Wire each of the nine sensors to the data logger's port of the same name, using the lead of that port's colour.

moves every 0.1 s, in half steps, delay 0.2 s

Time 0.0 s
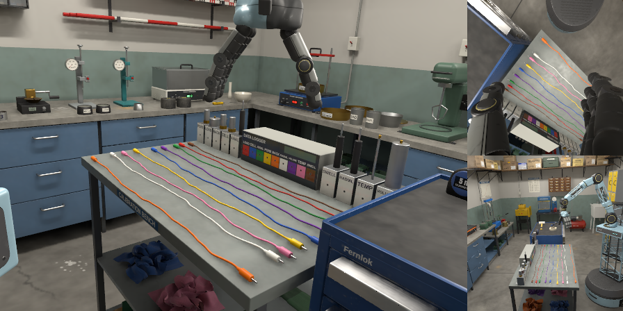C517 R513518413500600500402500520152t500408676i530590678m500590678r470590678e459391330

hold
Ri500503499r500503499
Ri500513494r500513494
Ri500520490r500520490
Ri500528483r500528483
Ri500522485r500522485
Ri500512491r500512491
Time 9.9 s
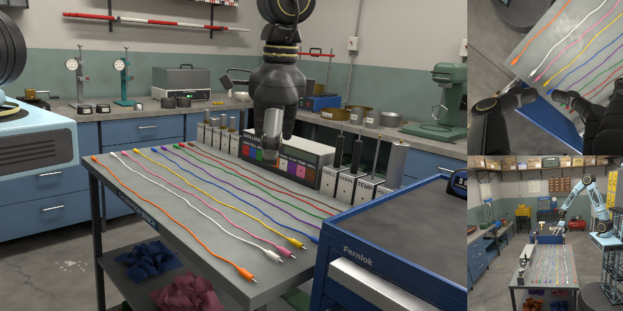C517 R518553410501600505524495597022t500476658i530625657m500521660r470625657e449392393

R465572428500562500500
R468568433502556500500
R472560439502550498500
R481542456500536498500
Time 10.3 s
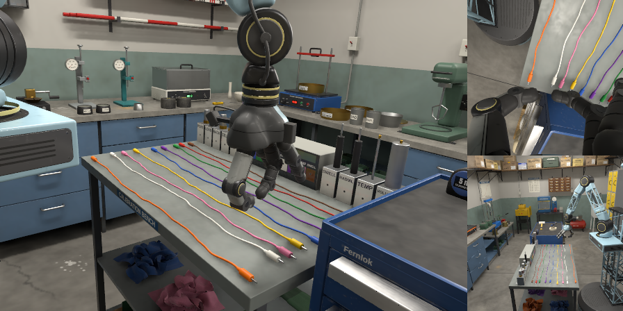C517 R511568395503600505564494577022t500476658i530625657m500521660r470625657e456396389

R487526473498522500500
R495512489498510500500
R498504496
hold
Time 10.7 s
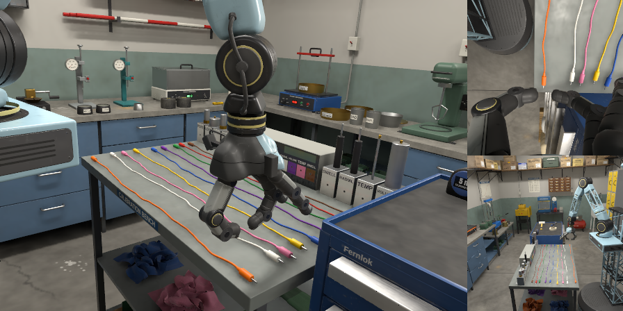C517 R508575388505600504578494563022t500476658i530625657m500521660r470625657e461399387

hold
R500508502
R498518504
R499536508498500502500
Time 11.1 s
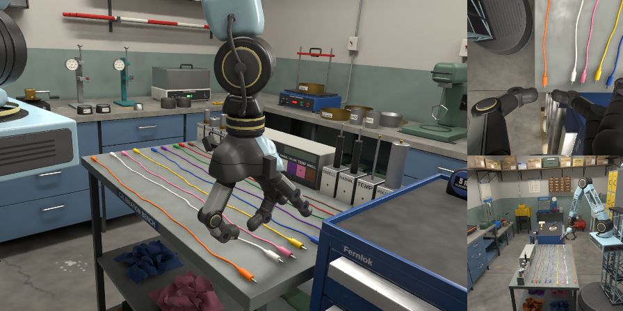C517 R508576388505600504578494563022t500476658i530625657m500521660r470625657e461399387

R497548510498498502500
R497554512498498502500
R497552510498498502500
R497540508
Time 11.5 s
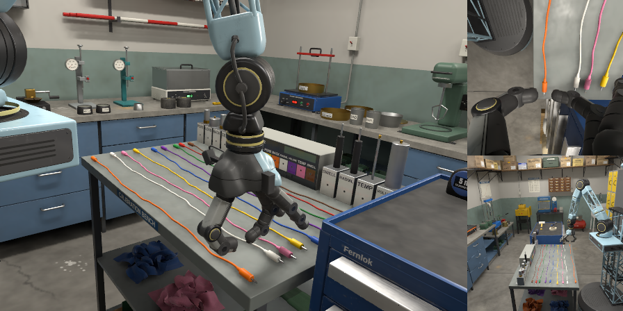C517 R508585390503600503577495563022t500476658i530625657m500521660r470625657e470405388

R499526506498498500500
R498512502
hold
R500500500
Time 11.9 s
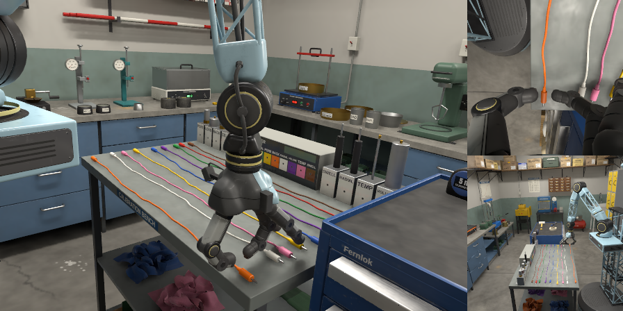C517 R507591392502600502577497564022t500476658i530625657m500521660r470625657e476410390

hold
hold
R500504500
R500508500
R500510500
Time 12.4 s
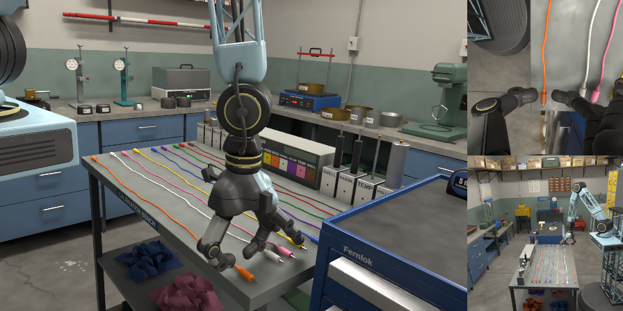C517 R507591392503600502577497564022t500476658i530625657m500521660r470625657e477410390

R500510500
R500510500
R500510500
R500512500
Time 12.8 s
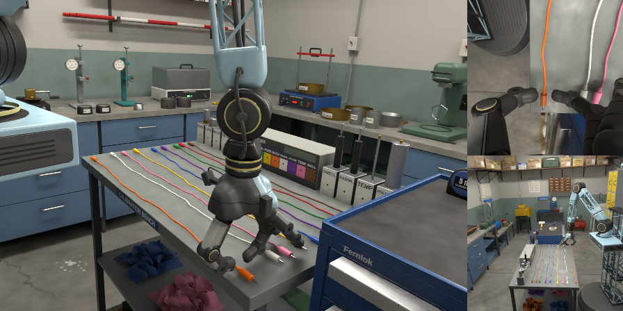C517 R507593392503600502577497564022t500476658i530625657m500521660r470625657e479412390

R500512500
R500512500
R500510500
R500500500
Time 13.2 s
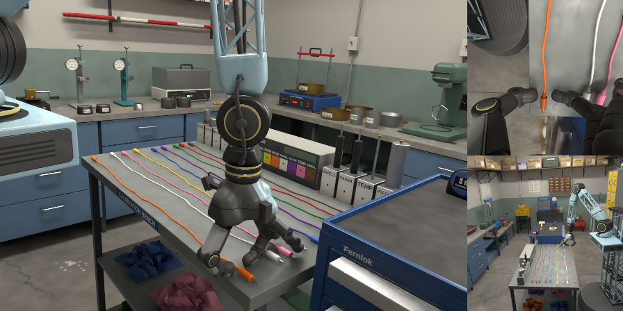C517 R508596392502600502577497564022t500476658i530625657m500521660r470625657e481414390

hold
hold
hold
hold
